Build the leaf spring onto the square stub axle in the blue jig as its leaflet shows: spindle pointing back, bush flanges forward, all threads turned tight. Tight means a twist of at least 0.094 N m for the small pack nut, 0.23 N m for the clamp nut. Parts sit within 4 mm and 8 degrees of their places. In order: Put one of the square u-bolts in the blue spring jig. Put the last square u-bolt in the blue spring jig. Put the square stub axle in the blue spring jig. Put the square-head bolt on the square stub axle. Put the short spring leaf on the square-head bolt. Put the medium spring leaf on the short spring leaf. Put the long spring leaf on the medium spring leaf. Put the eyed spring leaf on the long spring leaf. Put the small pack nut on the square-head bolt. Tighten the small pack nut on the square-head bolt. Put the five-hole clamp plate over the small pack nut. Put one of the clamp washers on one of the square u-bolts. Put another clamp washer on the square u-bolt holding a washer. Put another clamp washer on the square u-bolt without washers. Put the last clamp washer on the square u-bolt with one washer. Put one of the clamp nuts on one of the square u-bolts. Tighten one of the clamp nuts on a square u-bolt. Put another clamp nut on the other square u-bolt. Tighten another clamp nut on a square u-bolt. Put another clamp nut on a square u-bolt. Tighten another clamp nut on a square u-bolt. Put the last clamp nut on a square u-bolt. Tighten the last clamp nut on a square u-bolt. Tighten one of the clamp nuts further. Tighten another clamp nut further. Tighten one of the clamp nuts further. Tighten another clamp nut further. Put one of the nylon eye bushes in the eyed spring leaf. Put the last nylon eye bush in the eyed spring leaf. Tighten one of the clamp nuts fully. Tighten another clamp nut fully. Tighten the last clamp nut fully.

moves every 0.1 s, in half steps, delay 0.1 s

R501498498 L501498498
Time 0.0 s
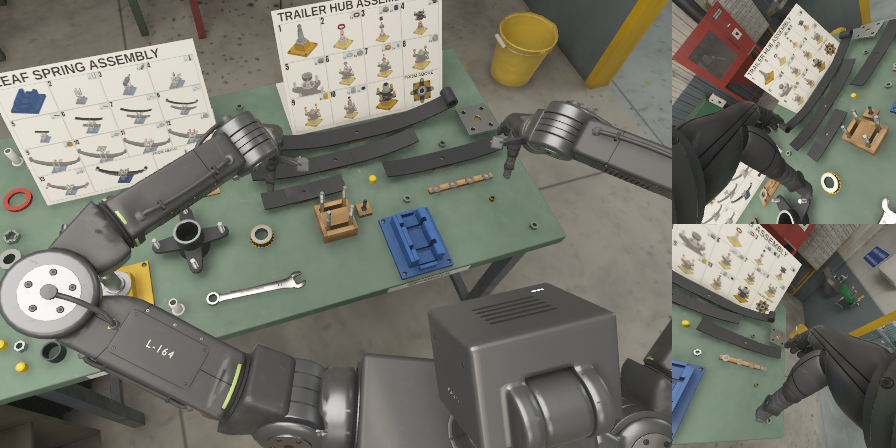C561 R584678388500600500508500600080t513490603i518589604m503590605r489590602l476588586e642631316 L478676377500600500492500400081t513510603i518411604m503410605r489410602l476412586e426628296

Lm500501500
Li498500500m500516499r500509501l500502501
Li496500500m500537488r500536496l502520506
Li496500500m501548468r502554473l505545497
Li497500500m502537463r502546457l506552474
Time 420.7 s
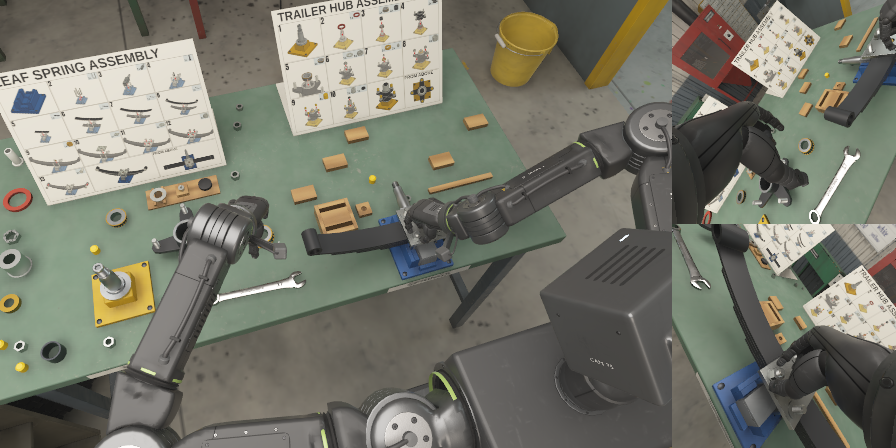C561 R548719365499600500432500574011t509521605i517554607m506537562r492535555l482534549e633650372 L472689348501600500486500401045t513500604i513421606m506463562r492466555l482467550e448657255

Rt498507500i502493499
Rt504508499i497492498
Rt507508499i495491498
Rt507505500i496494499
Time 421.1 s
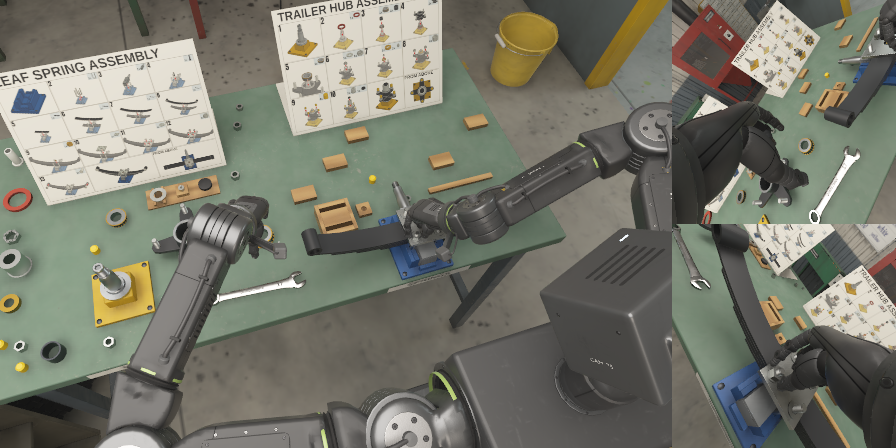C561 R548719365499600500432500574000t502529605i524546606m506537562r492535555l482534549e633650372 L472689348501600500486500401045t513500604i513421606m506463562r492466555l482467550e448657255

Rt507504500i496495499
Ri496496498
Rt508504499i496496498
Rt508504498i495496497
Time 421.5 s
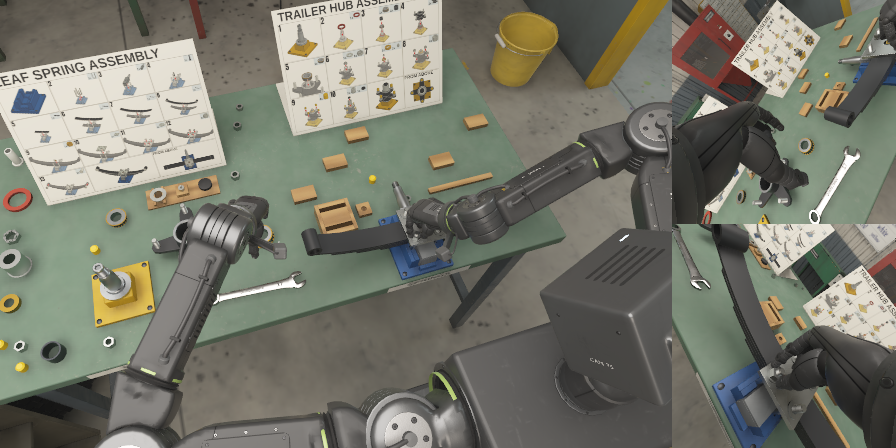C561 R548719365499600500432500574000t503528605i522546607m506537562r492535555l482534549e633650372 L472689348501600500486500401045t513500604i513421606m506463562r492466555l482467550e448657255

Rt509505498i495495498
Rt509506498
Rt508507498i497494498
hold
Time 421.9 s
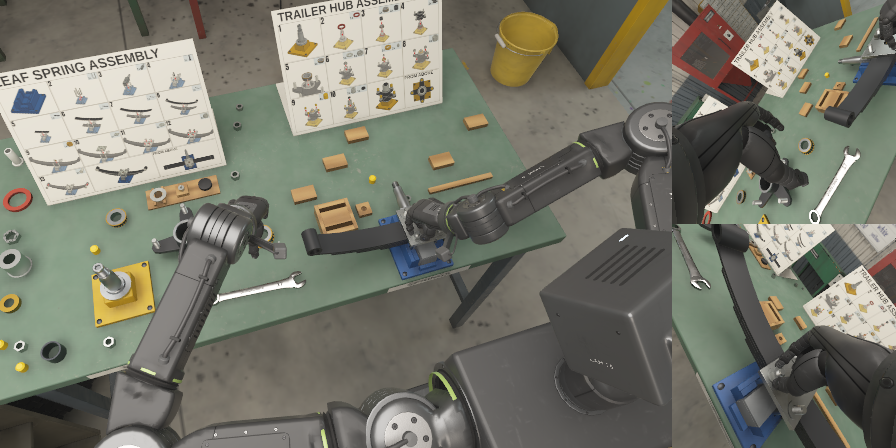C561 R548719365499600500432500574005t509525605i516550606m506537562r492535555l482534549e633650372 L472689348501600500486500401045t513500604i513421606m506463562r492466555l482467550e448657255

Rt503499500i498501500
Rt502496500i499504500
Rt501496500i499505500
Rt497497500i503503500
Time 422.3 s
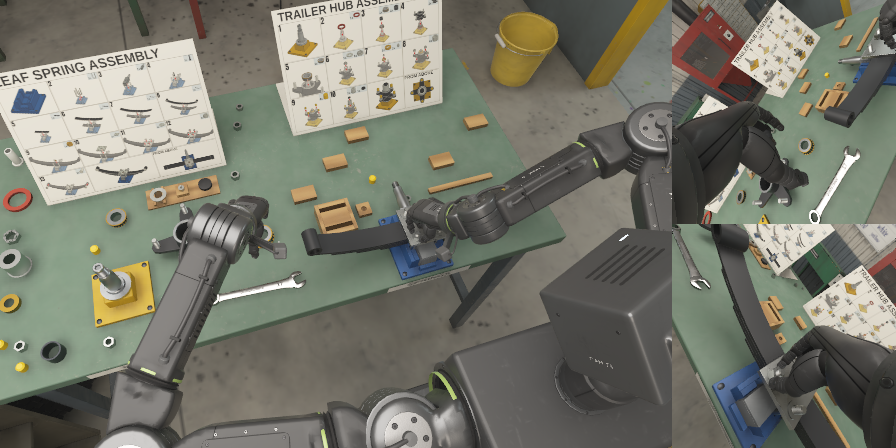C561 R548719365499600500432500574008t513523605i513552606m506537562r492535555l482534549e633650372 L472689348501600500486500401045t513500604i513421606m506463562r492466555l482467550e448657255

Rt492500500i508500500
Rt488504500i512496500
Rt488506500i510494500
Rt495507499i505493499
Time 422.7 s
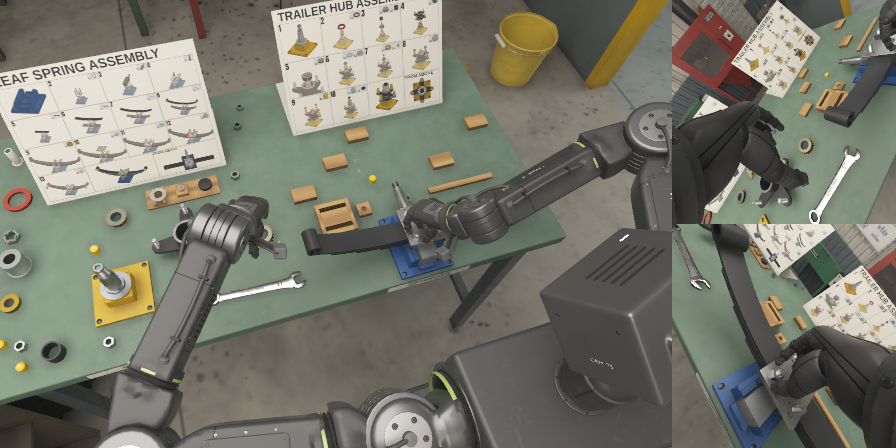C561 R548719365499600500432500574012t508521605i518554606m506537562r492535555l482534549e633650372 L472689348501600500486500401045t513500604i513421606m506463562r492466555l482467550e448657255

Rt502508499i498492498
Rt507509499i495491498
Rt507505500i495494499
Rt507504500
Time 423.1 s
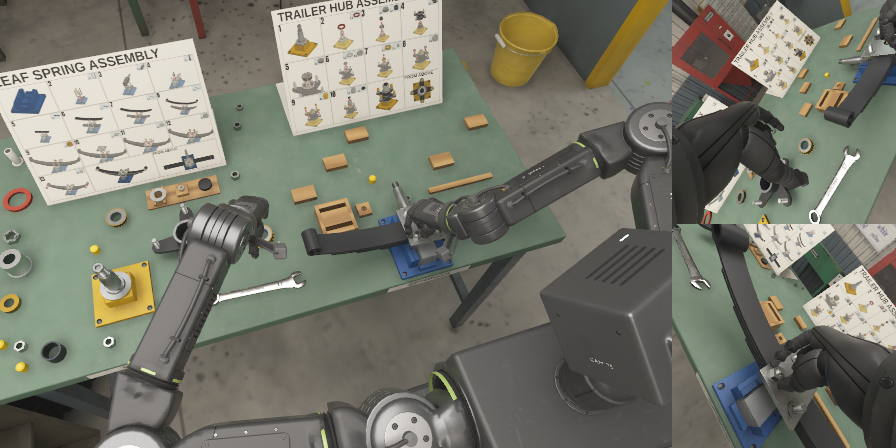C561 R548719365499600500432500574000t502529605i523546605m506537562r492535555l482534549e633650372 L472689348501600500486500401045t513500604i513421606m506463562r492466555l482467550e448657255

Ri496496498
Rt507504499i496496498
Rt508504499i496496498
Rt509505499i496495498
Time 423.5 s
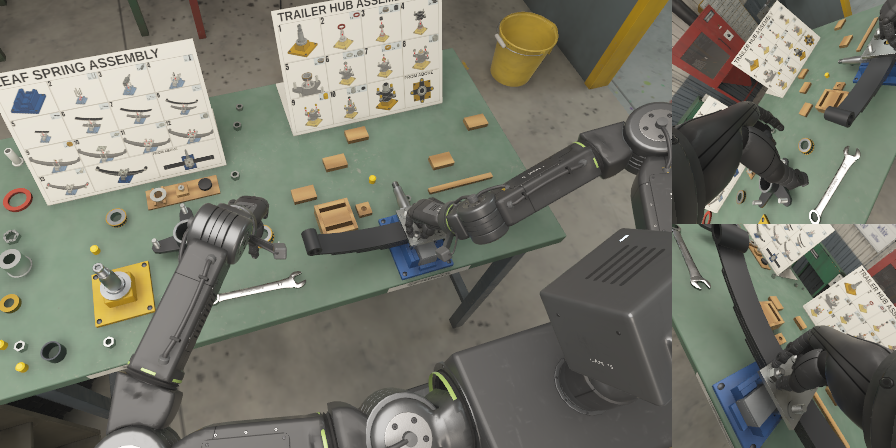C561 R548719365499600500432500574001t504528605i520547606m506537562r492535555l482534549e633650372 L472689348501600500486500401045t513500604i513421606m506463562r492466555l482467550e448657255

Rt509505499i496495498
Rt509506498i496494498
hold
Rt504500500i498501500
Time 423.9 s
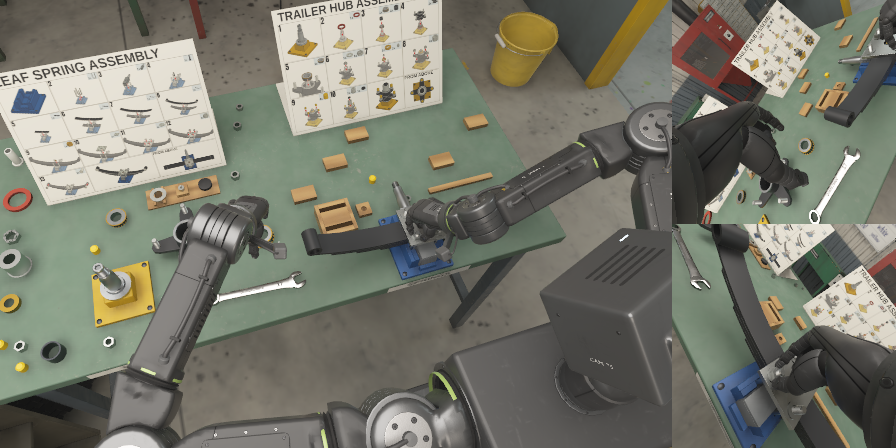C561 R548719365499600500432500574005t509525605i515550606m506537562r492535555l482534549e633650372 L472689348501600500486500401045t513500604i513421606m506463562r492466555l482467550e448657255

Rt503497500i499503500
Rt502496500i499505500
Rt499496499i500503499
Rt493499500i505501500
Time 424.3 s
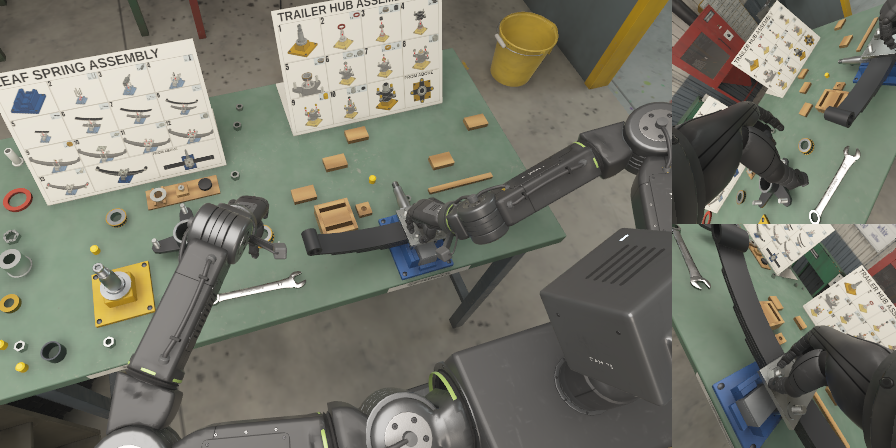C561 R548719365499600500432500574009t514523605i513553607m506537562r492535555l482534549e633650372 L472689348501600500486500401045t513500604i513421606m506463562r492466555l482467550e448657255

Rt488502500i510498500
Rt488506500i512495500
Rt493507500i508494500
Rt499508500i501493499
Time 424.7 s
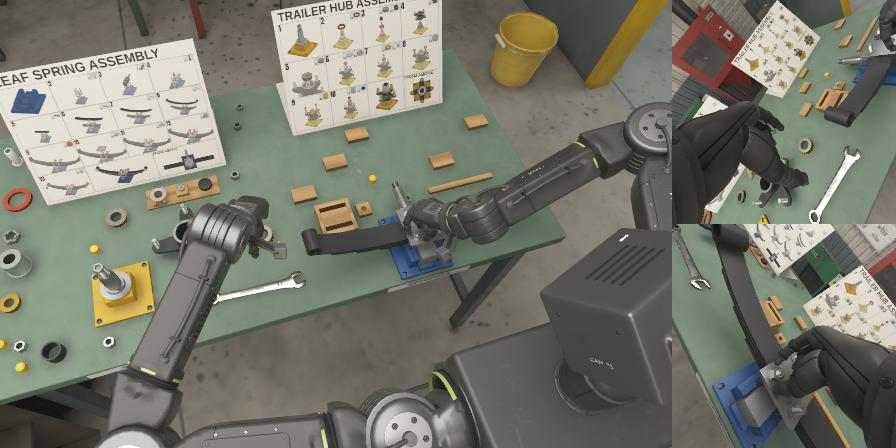C561 R548719365499600500432500574009t503523605i522552606m506537562r492535555l482534549e633650372 L472689348501600500486500401045t513500604i513421606m506463562r492466555l482467550e448657255

Rt505508499i496491498
Rt507508499i495491498
Rt507505500i496495499
Rt507504500
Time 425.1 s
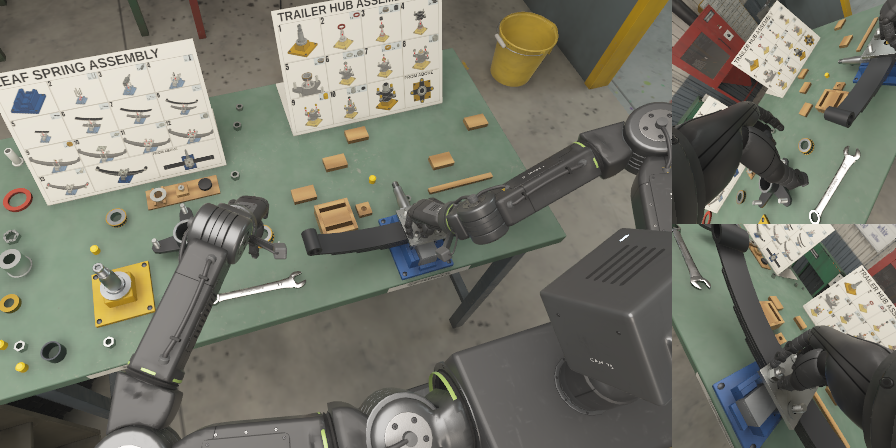C561 R548719365499600500432500574000t502529605i523546606m506537562r492535555l482534549e633650372 L472689348501600500486500401045t513500604i513421606m506463562r492466555l482467550e448657255

Rt508504500i496496498
R503500499t509504499i496496498
Ri495496497
Rt509505498i495495498
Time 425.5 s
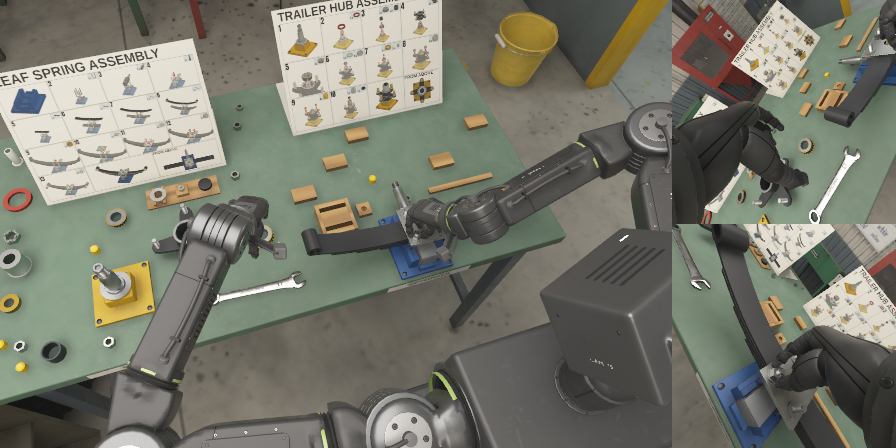C561 R548719365499600500432500574002t504527605i520547606m506537562r492535555l482534549e633650372 L472689348501600500486500401045t513500604i513421606m506463562r492466555l482467550e448657255

Rt509506498i496494498
Ri497493498
Rt506507498
Rt503499500i499501500
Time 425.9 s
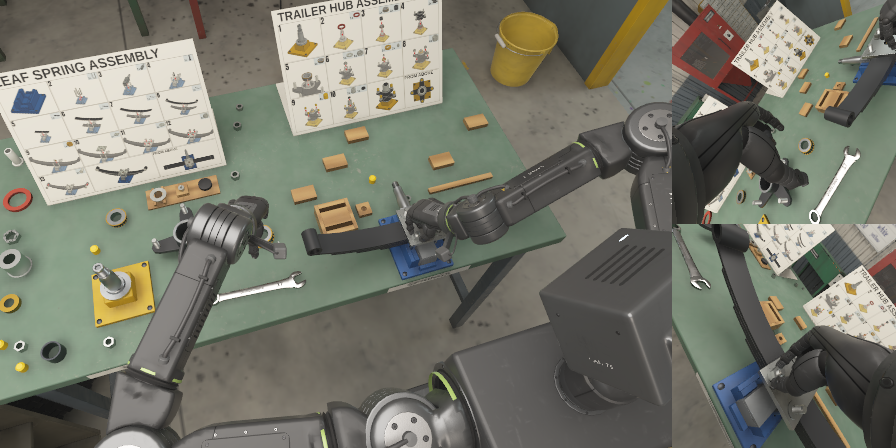C561 R548719365499600500432500574005t511525605i514550607m506537562r492535555l482534549e633650372 L472689348501600500486500401045t513500604i513421606m506463562r492466555l482467550e448657255

Rt502496500i499504500
Rt501496500i500505500
Rt496497500i504503500
Rt490500500i508499500
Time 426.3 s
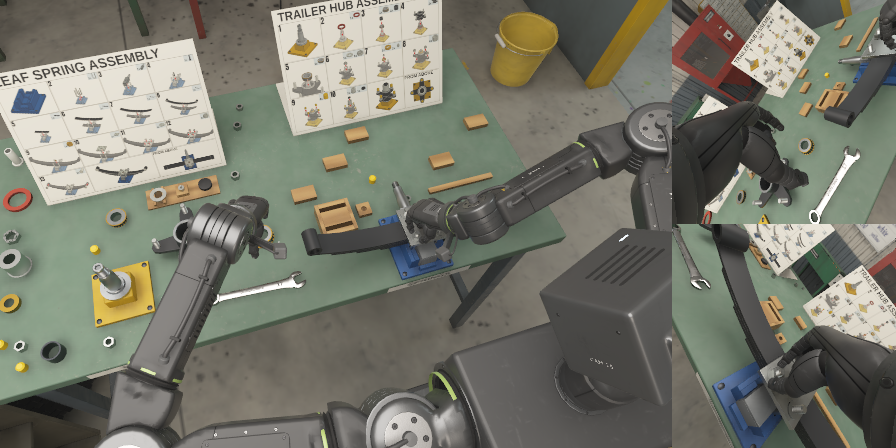C561 R548719365499600500432500574010t514522605i513553606m506537562r492535555l482534549e633650372 L472689348501600500486500401045t513500604i513421606m506463562r492466555l482467550e448657255

Rt487504500i511495500
Rt490507500i509493500
Rt497508500i504493499
Rt503509499i498492498
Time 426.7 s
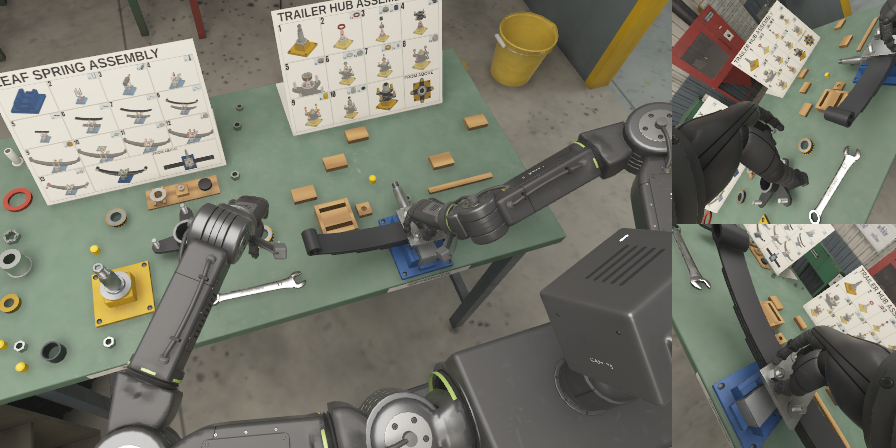C561 R548719365499600500432500574007t501524605i524551607m506537562r492535555l482534549e633650372 L472689348501600500486500401045t513500604i513421606m506463562r492466555l482467550e448657255

Rt507509499i495492498
Rt507505500
Rt507504500i496496499
Rt507503499
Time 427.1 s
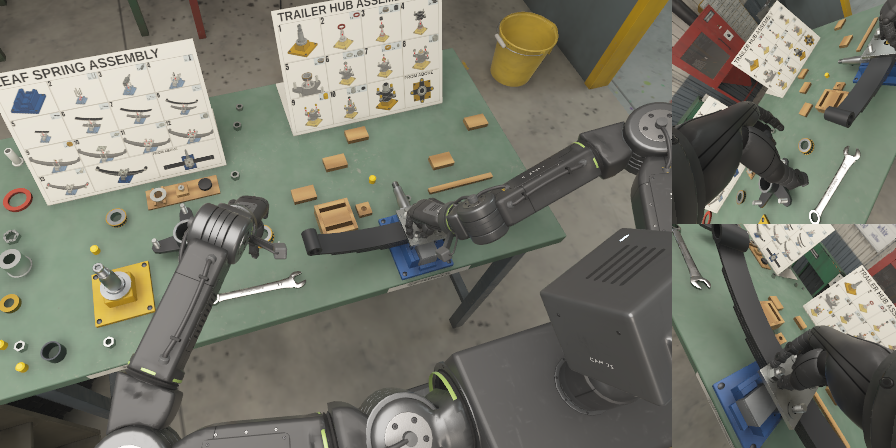C561 R548719365499600500432500574000t502530605i522546606m506537562r492535555l482534549e633650372 L472689348501600500486500401045t513500604i513421606m506463562r492466555l482467550e448657255

Rt508504499i496496498
Rt509504499i496496498
Rt509505499i495496498
Rt509506498
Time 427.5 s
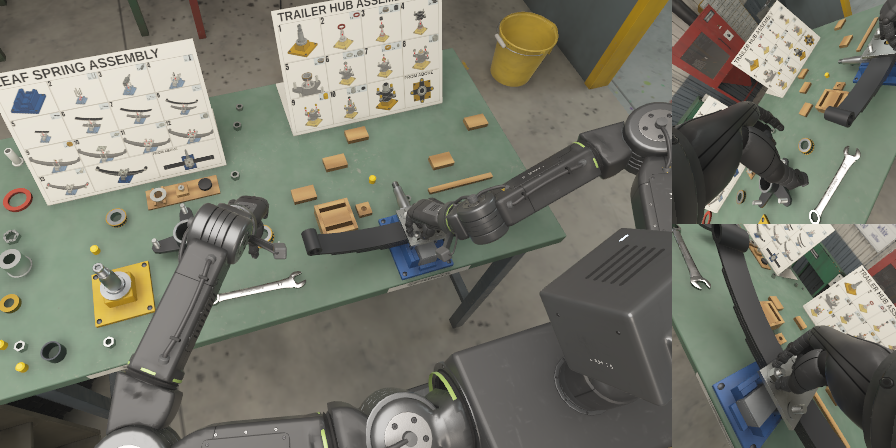C561 R548719365499600500432500574003t505527605i519548606m506537562r492535555l482534549e633650372 L472689348501600500486500401045t513500604i513421606m506463562r492466555l482467550e448657255

Rt508507498i496494498
Rt507507498
Rt504499500i498500500
Rt503496500i499503500
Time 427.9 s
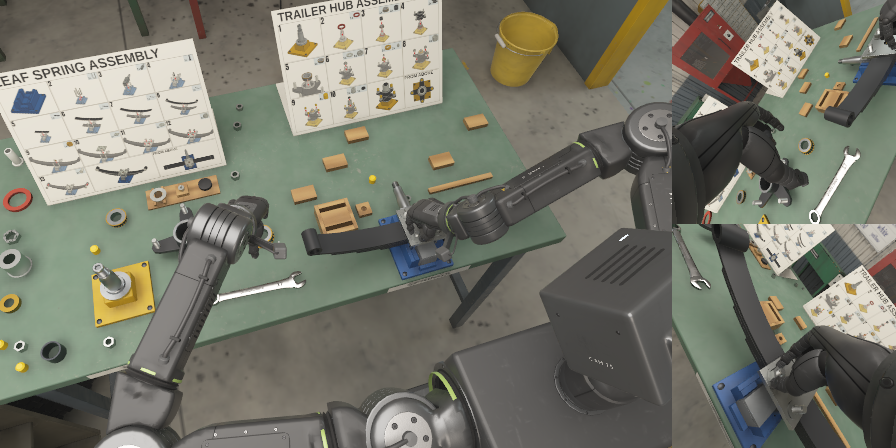C561 R548719365499600500432500574005t511525605i514550607m506537562r492535555l482534549e633650372 L472689348501600500486500401045t513500604i513421606m506463562r492466555l482467550e448657255

Rt502495500i499504500
Rt498497499i502503499
Rt492499500i506501500
Rt488503500i511497500
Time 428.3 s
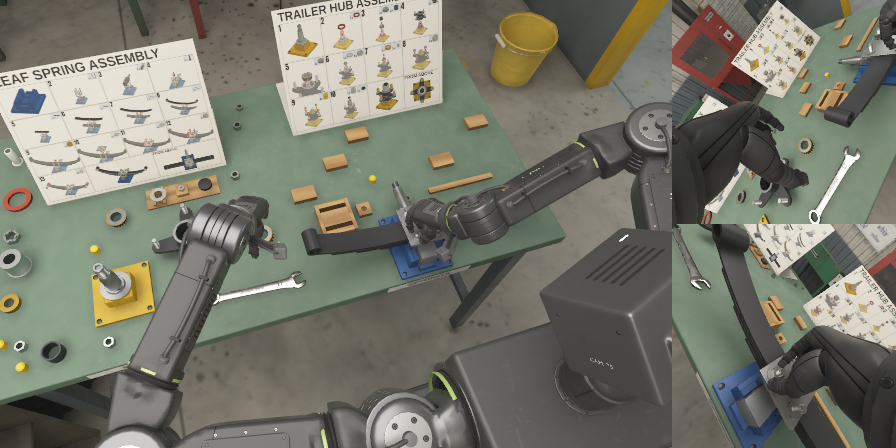C561 R548719365499600500432500574011t513521605i513554606m506537562r492535555l482534549e633650372 L472689348501600500486500401045t513500604i513421606m506463562r492466555l482467550e448657255

Rt488506500i511495500
Rt494507500i507493499
Rt501508500i500493499
Rt506509499i495491498
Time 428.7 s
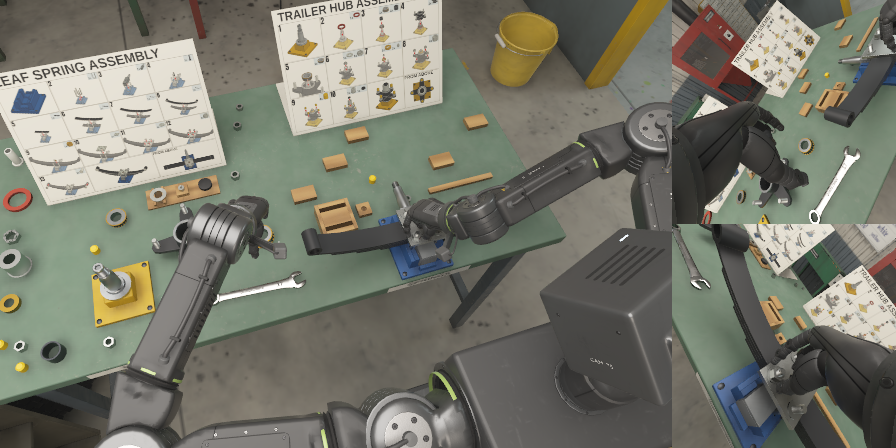C561 R548719365499600500432500574005t500525605i525550606m506537562r492535555l482534549e633650372 L472689348501600500486500401045t513500604i513421606m506463562r492466555l482467550e448657255

Rt507508499i495492498
Rt507505500i496495499
Rt507504500
Rt508504499i496496498
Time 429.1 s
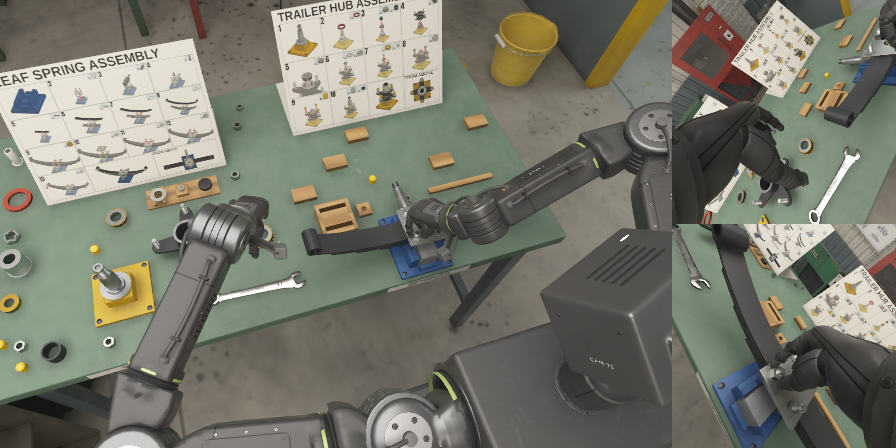C561 R548719365499600500432500574000t502529605i522546606m506537562r492535555l482534549e633650372 L472689348501600500486500401045t513500604i513421606m506463562r492466555l482467550e448657255

Rt509504499i496496498
Ri495496497
Rt509506499i495495498
Rt509506498i496494498
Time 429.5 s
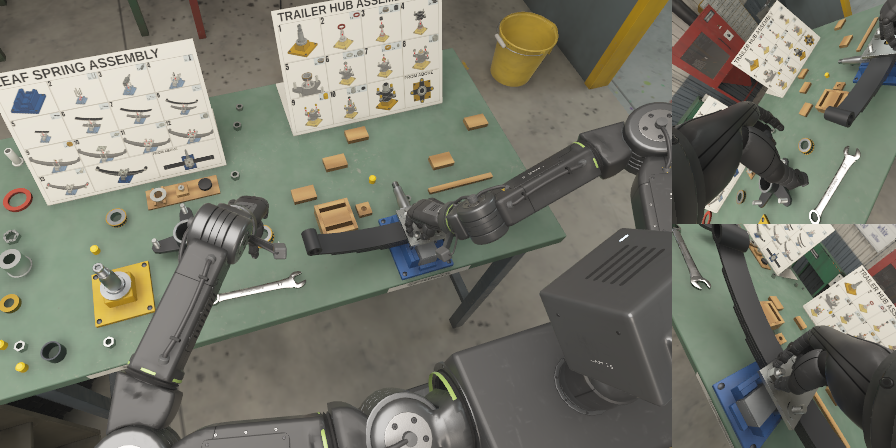C561 R548719365499600500432500574004t506526605i519548606m506537562r492535555l482534549e633650372 L472689348501600500486500401045t513500604i513421606m506463562r492466555l482467550e448657255

Rt508507498
Ri499493498
Rt503498500i498502500
Rt502495500i498505500
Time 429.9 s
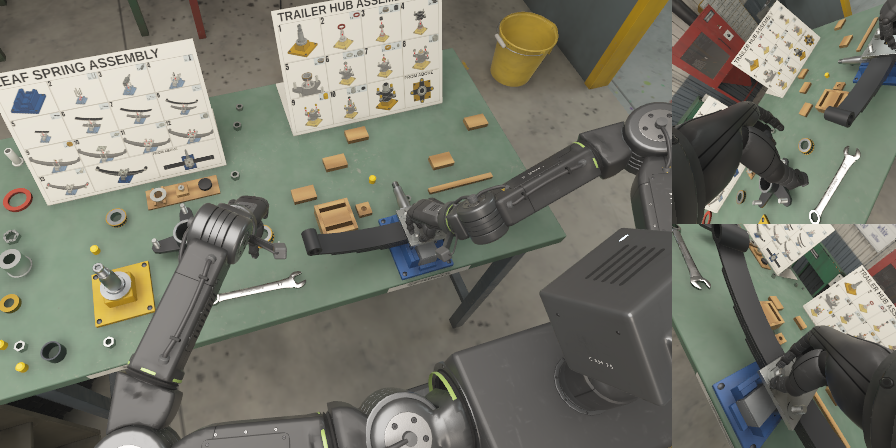C561 R548719365499600500432500574006t512525605i514550607m506537562r492535555l482534549e633650372 L472689348501600500486500401045t513500604i513421606m506463562r492466555l482467550e448657255

Rt501495500i500504500
Rt495497500i505502500
R503500499t490502500i510498500
Rt487505500i511495500
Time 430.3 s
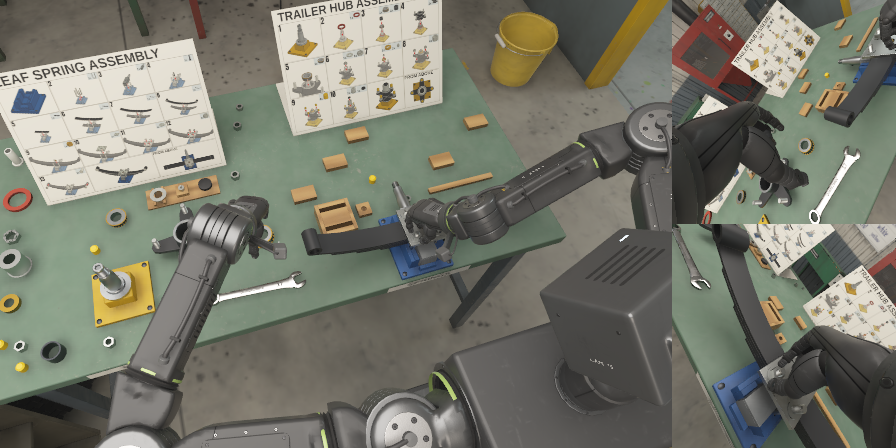C561 R548719365499600500432500574012t512520605i514554607m506537562r492535555l482534549e633650372 L472689348501600500486500401045t513500604i513421606m506463562r492466555l482467550e448657255

Rt491507499i508494499
Rt498508500i502493499
Rt504509499i497492498
Rt507508499i495491498
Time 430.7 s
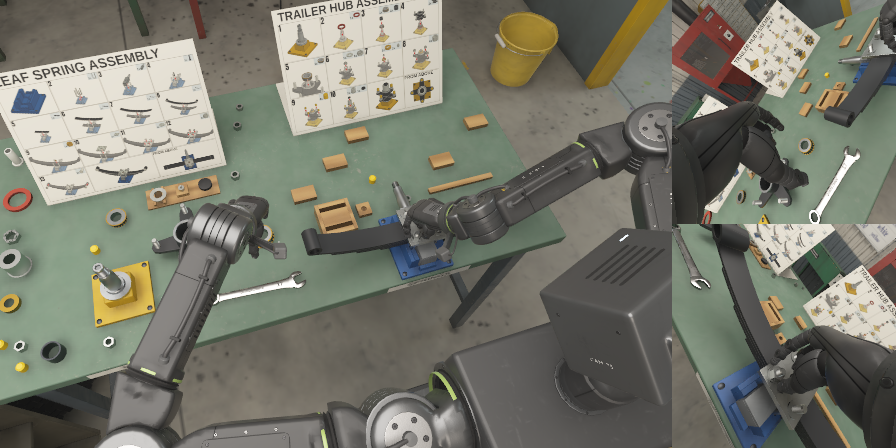C561 R548719365499600500432500574003t500527605i525548606m506537562r492535555l482534549e633650372 L472689348501600500486500401045t513500604i513421606m506463562r492466555l482467550e448657255

Rt507505500i496495499
Rt507504500
Rt507504499i496496498
Rt508505499i496496498
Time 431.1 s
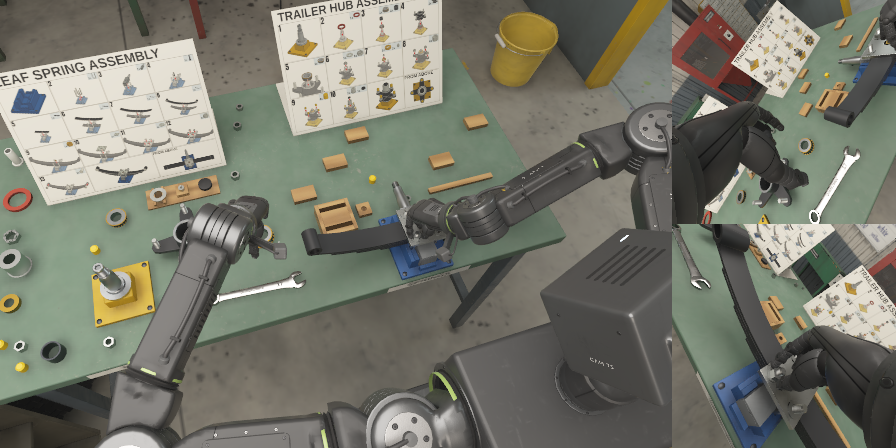C561 R548719365499600500432500574001t502528605i522546606m506537562r492535555l482534549e633650372 L472689348501600500486500401045t513500604i513421606m506463562r492466555l482467550e448657255

Rt509505499i495496498
Rt510506499
Ri496495498
Rt508507498i497494498
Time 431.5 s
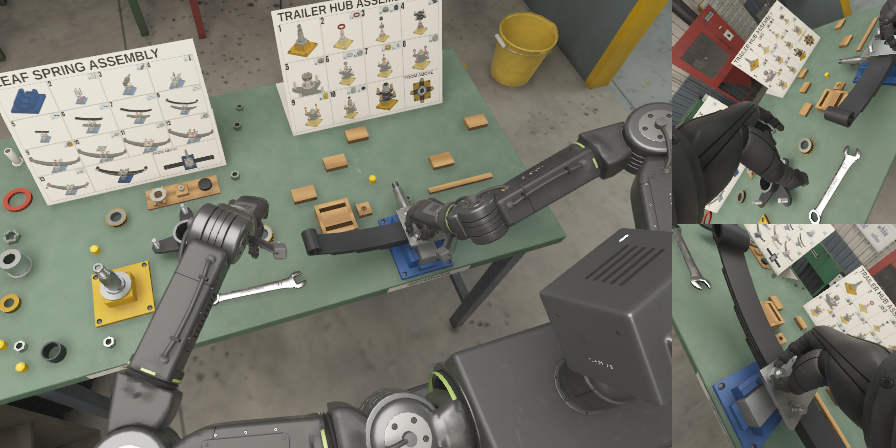C561 R548719365499600500432500574004t507526605i517549606m506537562r492535555l482534549e633650372 L472689348501600500486500401045t513500604i513421606m506463562r492466555l482467550e448657255

Rt507508498
Rt504499500i498501500
Rt503496500i499504500
Rt502495500
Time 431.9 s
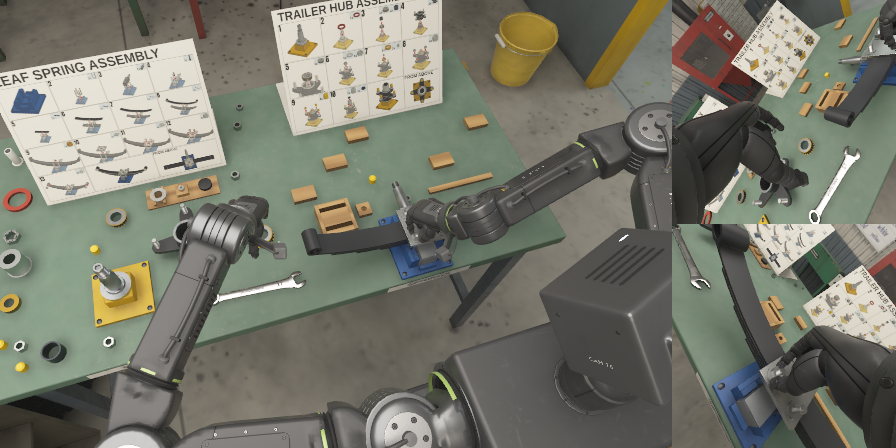C561 R548719365499600500432500574006t511525605i513551607m506537562r492535555l482534549e633650372 L472689348501600500486500401045t513500604i513421606m506463562r492466555l482467550e448657255

Rt498497499i503503499
Rt492500499i508500499
Rt488504500i511497500
Rt488506500i510495500
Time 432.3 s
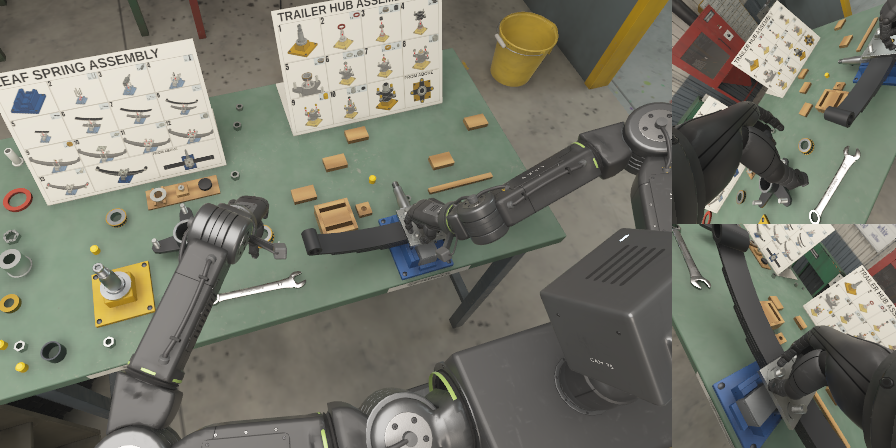C561 R548719365499600500432500574012t511521605i516554606m506537562r492535555l482534549e633650372 L472689348501600500486500401045t513500604i513421606m506463562r492466555l482467550e448657255

Rt495507500i505493500
Rt502508500i499492499
Rt507509499i495491498
Rt508506500
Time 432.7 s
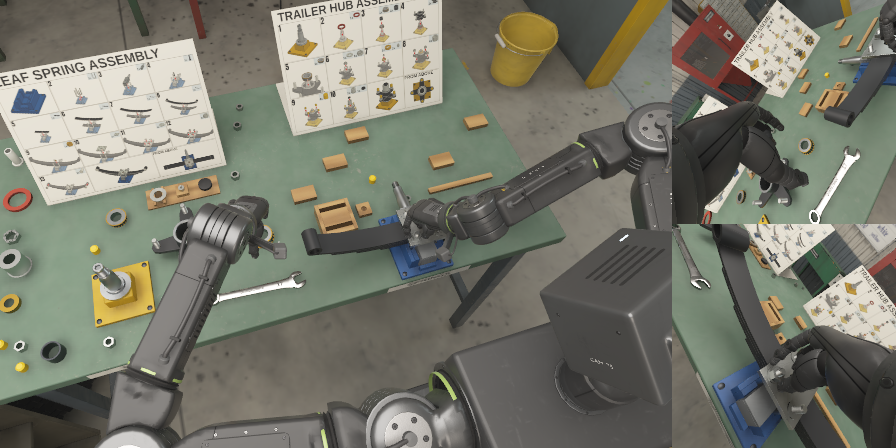C561 R548719365499600500432500574002t501527605i525547606m506537562r492535555l482534549e633650372 L472689348501600500486500401045t513500604i513421606m506463562r492466555l482467550e448657255

Ri496495499
Ri496496498
Rt507505499i496496498
Rt507505498i496496498
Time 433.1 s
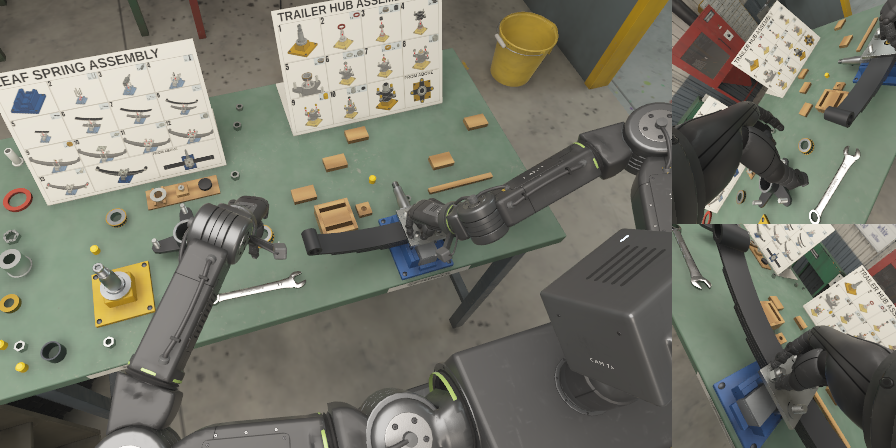C561 R548719365499600500432500574001t505527606i521546606m506537562r492535555l482534549e632650372 L472689348501600500486500401045t513500604i513421606m506463562r492466555l482467550e448657255

Rt508505498i496496498
Rt507506498i495496498
Rt507506498
Ri497495498
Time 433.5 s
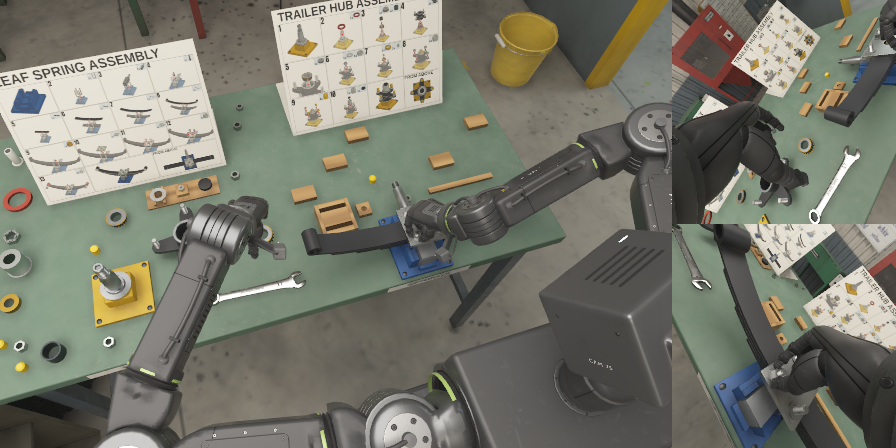C561 R548719365499600500432500574004t510526605i517548606m506537562r492535555l482534549e632650372 L472689348501600500486500401045t513500604i513421606m506463562r492466555l482467550e448657255

Rt502499500i497501500
Rt501496500i498503500
Rt500494500i498505500
Rt498496500i501503500
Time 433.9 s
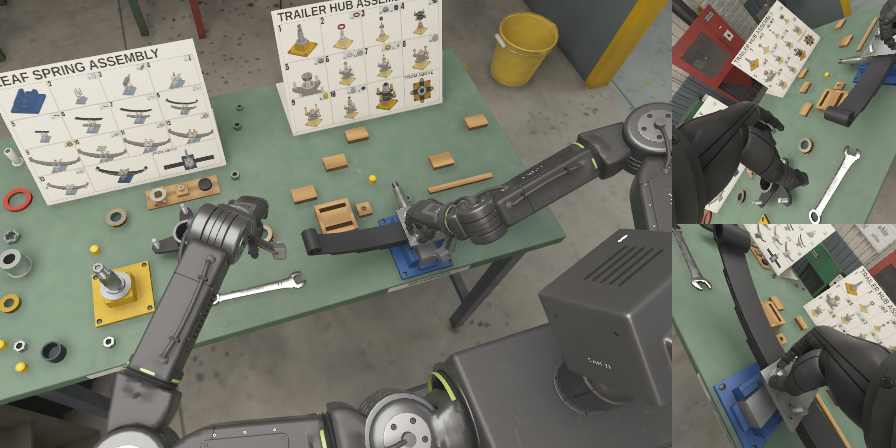C561 R548719365499600500432500574007t514525605i513551606m506537562r492535555l482534549e632650372 L472689348501600500486500401045t513500604i513421606m506463562r492466555l482467550e448657255

Rt493498500i506501500
Rt488503500i510497500
Rt487506500i511495500
Rt492507500i507494500
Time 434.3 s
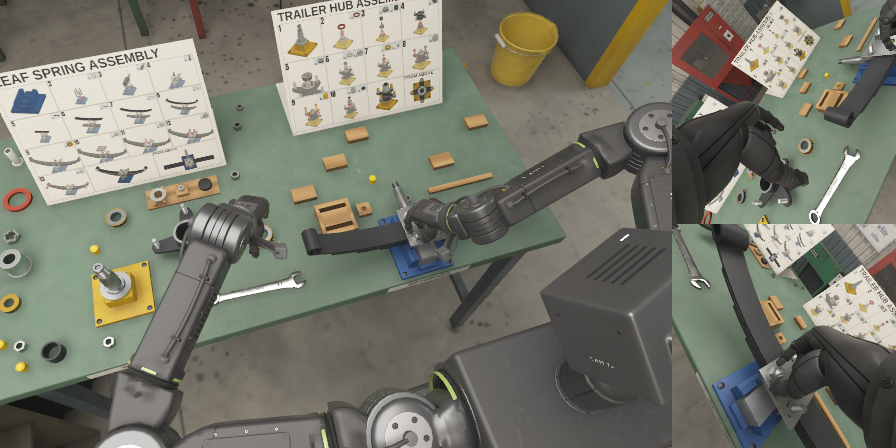C561 R548719365499600500432500574011t508521605i518554606m506537562r492535555l482534549e633650372 L472689348501600500486500401045t513500604i513421606m506463562r492466555l482467550e448657255

Rt499508499i501493499
Rt506509499i497491498
Rt508508499i495491498
Rt507504500i496495499
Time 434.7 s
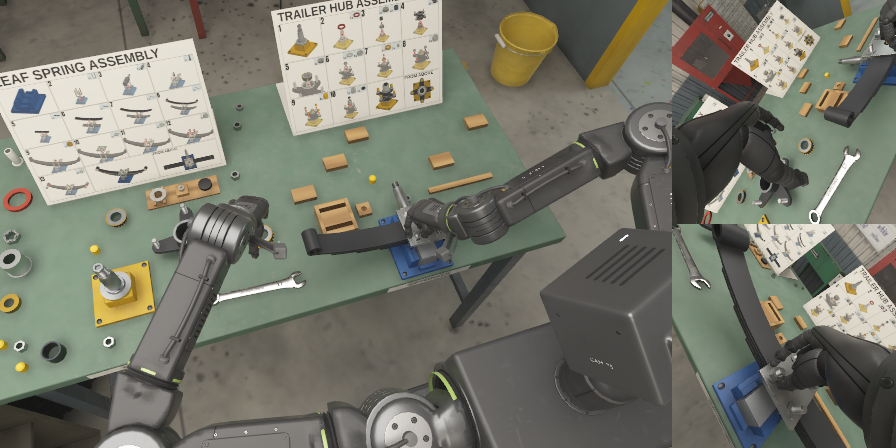C561 R548719365499600500432500574000t501529605i524546606m506537562r492535555l482534549e633650372 L472689348501600500486500401045t513500604i513421606m506463562r492466555l482467550e448657255

hold
Rt507504499i496496498
Rt508504499i496496498
R503500499t509504499i495496498
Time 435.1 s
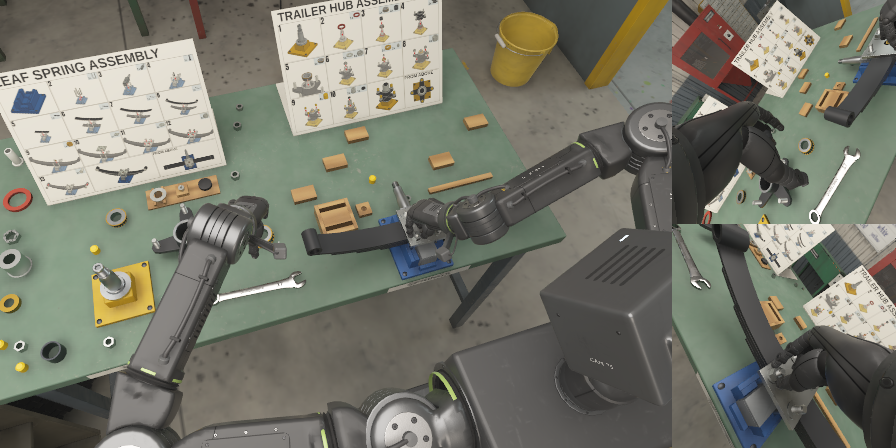C561 R548719365499600500432500574001t503528605i521547606m506537562r492535555l482534549e633650372 L472689348501600500486500401045t513500604i513421606m506463562r492466555l482467550e448657255

Rt510504499i495495498e496492499
Rt510505499
Ri497494498
Rt508507498
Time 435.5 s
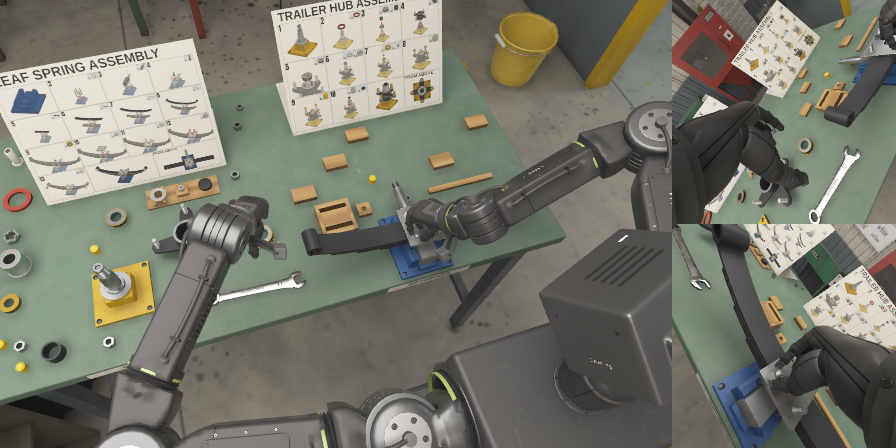C561 R548719365499600500432500574005t508525605i515549606m506537562r492535555l482534549e632649372 L472689348501600500486500401045t513500604i513421606m506463562r492466555l482467550e448657255

Rt505505498i499495498
Rt504500499i500500499
Rt503496500i500505500
Rt502496500
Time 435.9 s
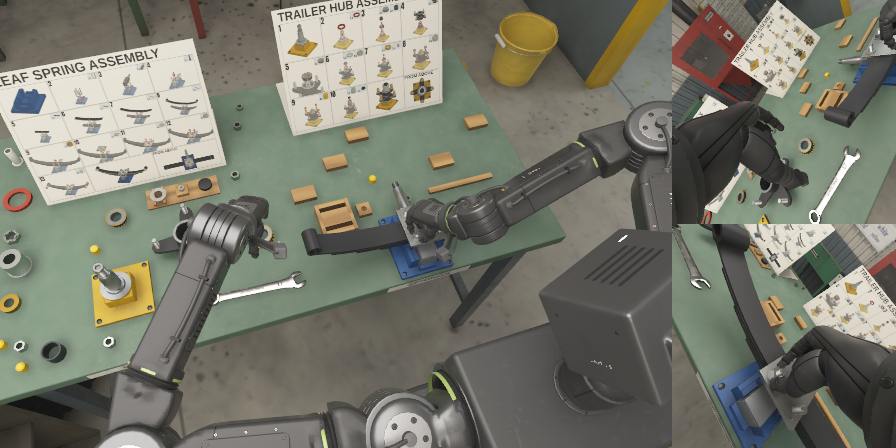C561 R548719365499600500432500574006t512524605i513551606m506537562r492535555l482534549e632649372 L472689348501600500486500401045t513500604i513421606m506463562r492466555l482467550e448657255

Ri499503500
Rt499498500
hold
Rt500501500
Rt500501500i500501500
Ri500503500r500499501l500499501
hold
R503492505t499499500i500503499
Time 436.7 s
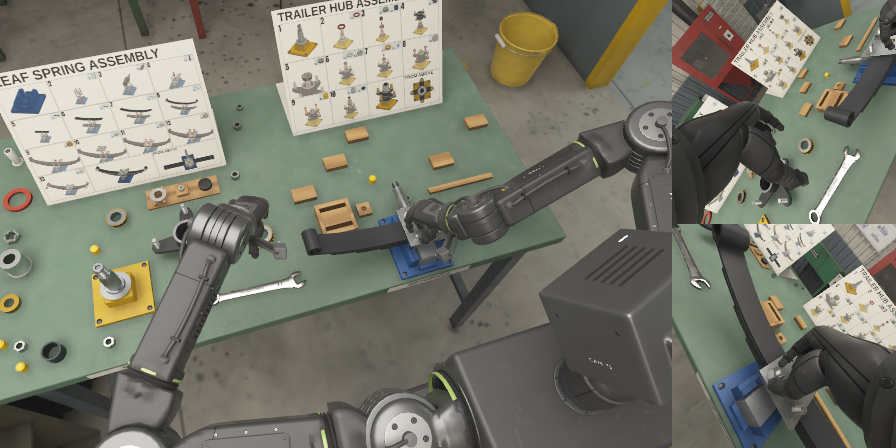C561 R548719365499600500432500574012t513521605i512555606m506537562r492534555l482533550e632649372 L472689348501600500486500401045t513500604i513421606m506463562r492466555l482467550e448657255

R501478517500502500500t499498500i500503499
R499472542497508503500
R495482576492520512500t500498500
R494500607490530518500e523520501
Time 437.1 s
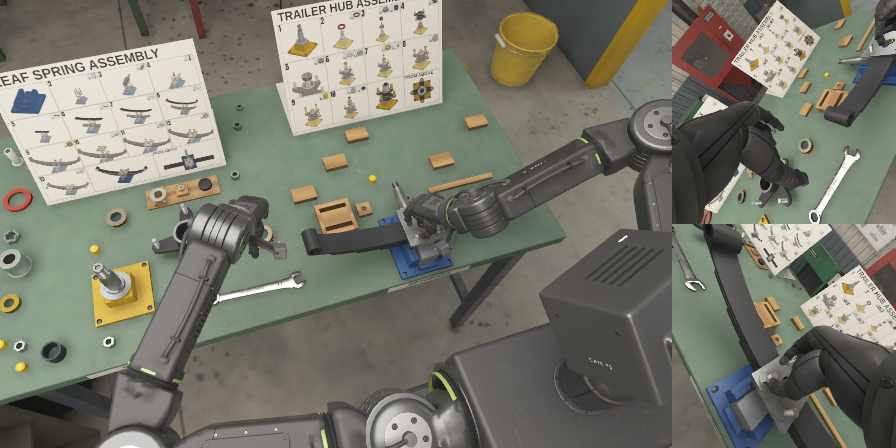C561 R548717368499600499434500575015t512520605i513559605m506537562r492534556l482533550e633647371 L472689348501600500486500401045t513500604i513421606m506463562r492466555l482467550e448657255

R492512625488536524500e516534503
R500522632488538524500i498509503e516540503
R515534624488538526500i500503501e523548501
R531552602488538524500i500501500e523552499
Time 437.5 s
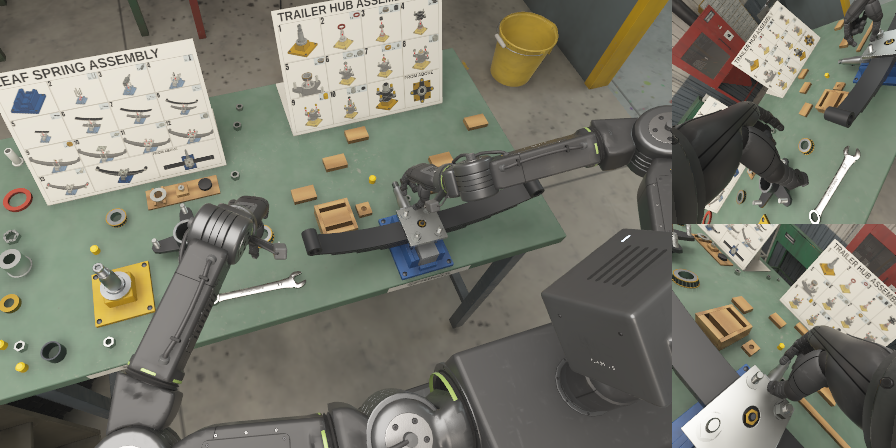C561 R546718388486599493449499586016t512519605i513559605m506537562r492534556l482533550e637652371 L472689348500600500486500401045t513500604i513421606m506463562r492466555l482467550e448657255

R533574567491538522500
R527586534491532520500m499500501
R515578511493524515500
R508558502497514510500
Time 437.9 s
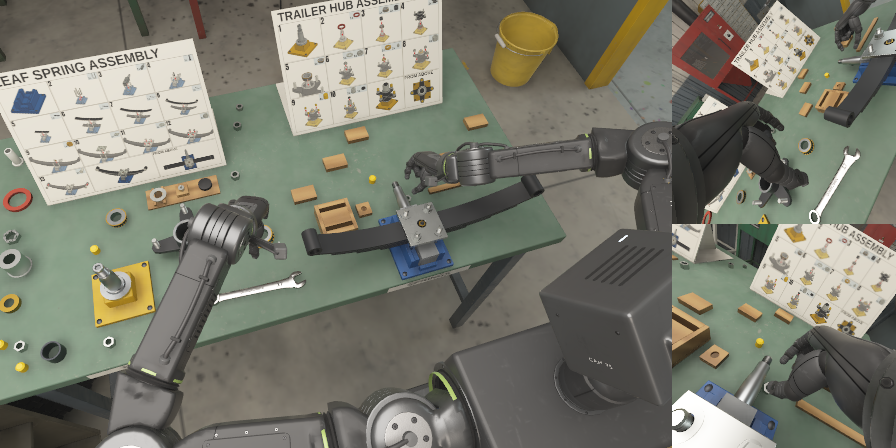C561 R550729402471595491470500595017t512519605i513560605m506537562r492534556l482533550e641662371 L472689348501600500486500401045t513500604i513421606m506463562r492466555l482467550e448657255

R503534499
R503518499
hold
hold
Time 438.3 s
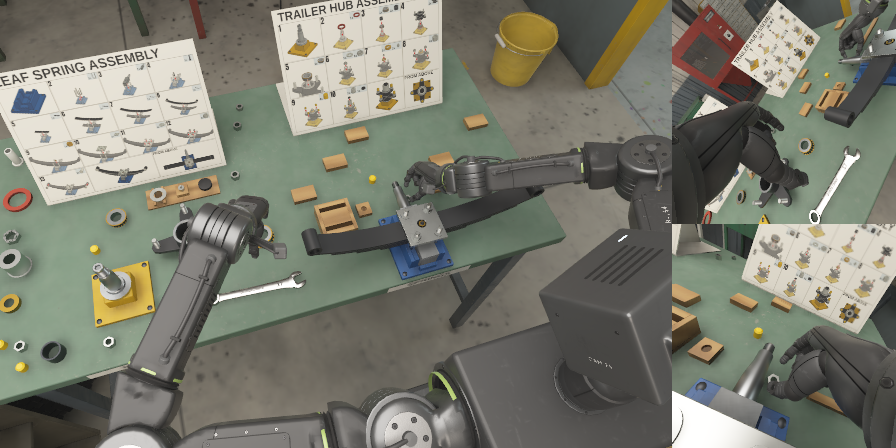C561 R551737403467594491475500597017t512519605i513560605m505537563r492534556l482533550e641669371 L472689348501600500486500401045t513500604i513421606m506463562r492466555l482467550e448657255

hold
R503514497
R503528497500498500500
R503534497500496500500e494516498
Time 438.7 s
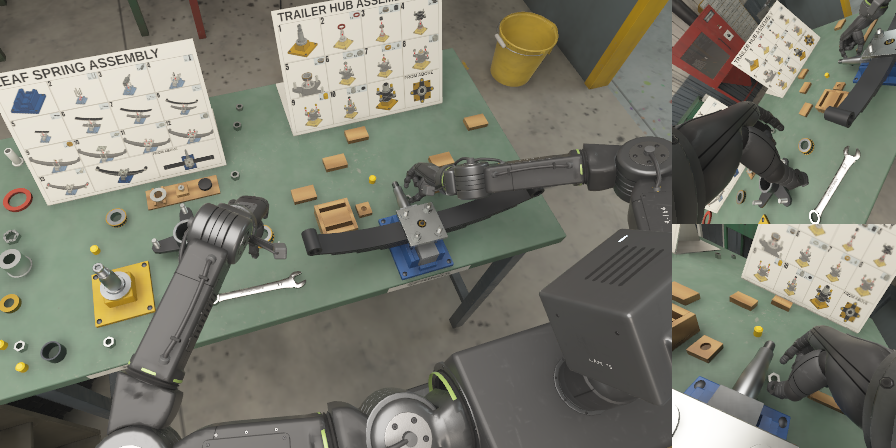C561 R551739403467594491475500597017t512519605i513560605m505537563r492534556l482533550e641669371 L472689348501600500486500401045t513500604i513421606m506463562r492466555l482467550e448657255

R501530498e494512498
R503520497e492510500
Re498504499
hold
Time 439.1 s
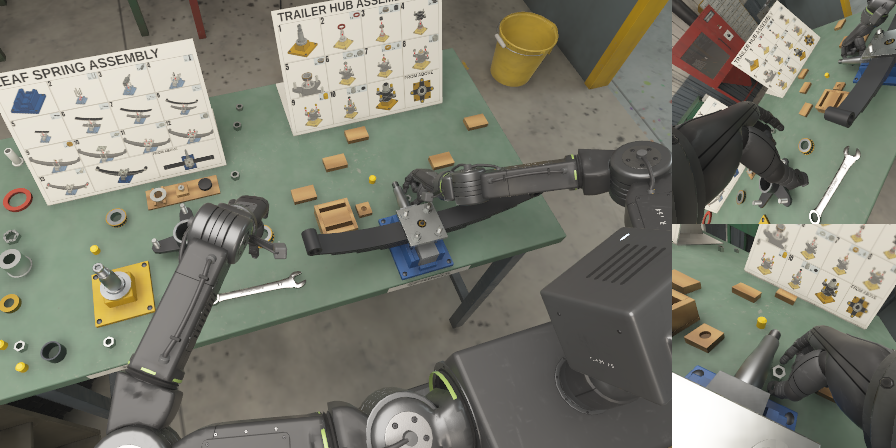C561 R551744403467594491474500596017t512519605i513560605m505537563r492534556l482533550e640672370 L472689348501600500486500401045t513500604i513421606m506463562r492466555l482467550e448657255

hold
R502498501500498500500
hold
hold
hold
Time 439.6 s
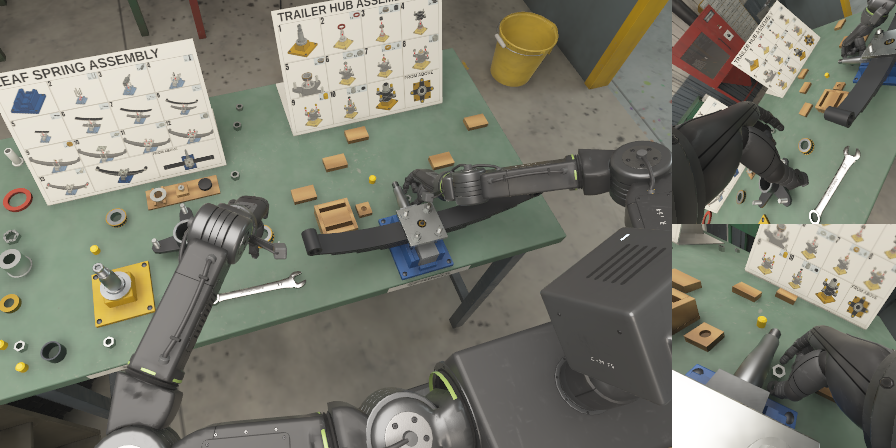C561 R551744403467594490473501596017t512519605i513560605m505537563r492534556l482533550e640672370 L472689348501600500486500401045t513500604i513421606m506463562r492466555l482467550e448657254

hold
R503500499
hold
R503502499
Rt500504500i500497500
Rt500506500i500495500
R501500498
